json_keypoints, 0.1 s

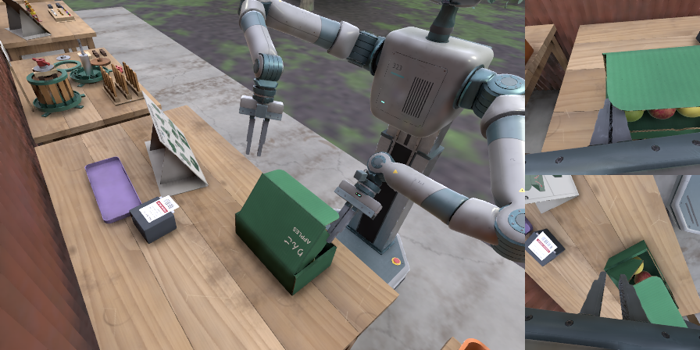R 622 -196 294, 27 12 -96, -74 66 -12, 25. L 593 130 161, 73 1 -68, 5 -100 4, 2. Base. Camera 1115 405 868, -50 -56 -66, -77 63 5
{"right": {"points": [590.1, -211.3, 408.6, 639.0, -211.4, 296.7, 605.8, -181.5, 291.3]}, "left": {"points": [505.2, 129.0, 242.6, 593.4, 119.4, 161.0, 592.2, 141.4, 160.2]}, "base": [0.0, 0.0, 0.000]}

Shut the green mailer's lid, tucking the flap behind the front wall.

{"right": {"points": [631.5, -179.1, 432.0, 670.5, -177.9, 313.8, 611.0, -150.2, 312.7]}, "left": {"points": [505.2, 129.1, 242.2, 593.6, 120.4, 160.9, 592.5, 140.4, 160.1]}, "base": [0.1, 0.0, 0.000]}
